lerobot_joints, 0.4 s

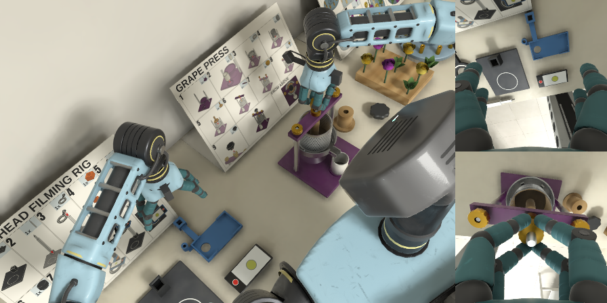R joints 113 45 -101 106 -74 92 -54, 451 -169 236, 1 -2 -100, 38 -92 2, 2, tips 21 -7 128, 19 11 130, -19 7 129, -19 -6 129. L joints 118 66 -100 118 -73 98 -38, 401 255 253, 0 0 -100, 0 -100 0, 112, tips 19 66 131, 19 -66 131, -19 -66 131, -19 66 131. Torso joints 655. Base. Camera -52 271 1014, 53 -20 -82, -51 -85 -13
{"right_j1.pos": 112.9, "right_j2.pos": 45.5, "right_j3.pos": -100.7, "right_j4.pos": 105.8, "right_j5.pos": -74.0, "right_j6.pos": 91.9, "right_j7.pos": -53.6, "right_grip.pos": 2, "right_thumb_x.pos": 20.5, "right_thumb_y.pos": -7.4, "right_thumb_z.pos": 128.3, "right_index_x.pos": 18.6, "right_index_y.pos": 11.3, "right_index_z.pos": 129.5, "right_middle_x.pos": -18.6, "right_middle_y.pos": 6.7, "right_middle_z.pos": 128.8, "right_ring_x.pos": -18.6, "right_ring_y.pos": -5.6, "right_ring_z.pos": 129.0, "left_j1.pos": 118.0, "left_j2.pos": 66.0, "left_j3.pos": -100.4, "left_j4.pos": 118.1, "left_j5.pos": -72.8, "left_j6.pos": 98.2, "left_j7.pos": -37.8, "left_grip.pos": 100, "left_thumb_x.pos": 18.6, "left_thumb_y.pos": 66.1, "left_thumb_z.pos": 131.0, "left_index_x.pos": 18.6, "left_index_y.pos": -66.1, "left_index_z.pos": 131.0, "left_middle_x.pos": -18.6, "left_middle_y.pos": -66.1, "left_middle_z.pos": 131.0, "left_ring_x.pos": -18.6, "left_ring_y.pos": 66.1, "left_ring_z.pos": 131.0, "t1.pos": 655.4, "forward.pos": 0.0, "left.pos": 0.0, "turn_left.pos": 0.0}

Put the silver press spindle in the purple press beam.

{"right_j1.pos": 115.7, "right_j2.pos": 44.4, "right_j3.pos": -104.6, "right_j4.pos": 104.6, "right_j5.pos": -71.6, "right_j6.pos": 90.2, "right_j7.pos": 4.5, "right_grip.pos": 0, "right_thumb_x.pos": 18.5, "right_thumb_y.pos": 3.0, "right_thumb_z.pos": 123.6, "right_index_x.pos": 18.6, "right_index_y.pos": -8.1, "right_index_z.pos": 119.7, "right_middle_x.pos": -18.6, "right_middle_y.pos": -11.3, "right_middle_z.pos": 118.8, "right_ring_x.pos": -18.6, "right_ring_y.pos": 13.4, "right_ring_z.pos": 118.0, "left_j1.pos": 117.8, "left_j2.pos": 66.0, "left_j3.pos": -100.5, "left_j4.pos": 118.0, "left_j5.pos": -73.0, "left_j6.pos": 98.0, "left_j7.pos": -37.8, "left_grip.pos": 100, "left_thumb_x.pos": 18.6, "left_thumb_y.pos": 66.1, "left_thumb_z.pos": 131.0, "left_index_x.pos": 18.6, "left_index_y.pos": -66.1, "left_index_z.pos": 131.0, "left_middle_x.pos": -18.6, "left_middle_y.pos": -66.1, "left_middle_z.pos": 131.0, "left_ring_x.pos": -18.6, "left_ring_y.pos": 66.1, "left_ring_z.pos": 131.0, "t1.pos": 656.5, "forward.pos": 0.1, "left.pos": 0.0, "turn_left.pos": 0.0}
